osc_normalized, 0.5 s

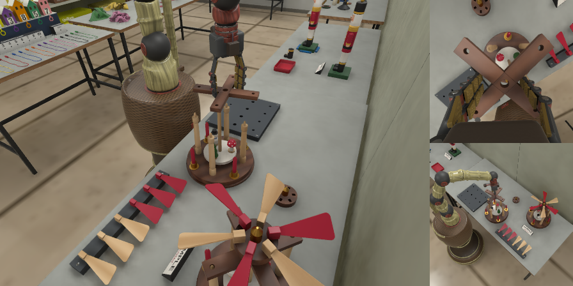R 481 -186 312, 1 1 -100, -56 -83 -2, 77. Base. Camera 814 -846 726, -38 65 -66, 87 48 -3

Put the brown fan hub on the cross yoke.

[-0.063, -0.107, -0.148, 0.000, 0.000, 0.000, -0.04, 0.000, 0.000, 0.000]
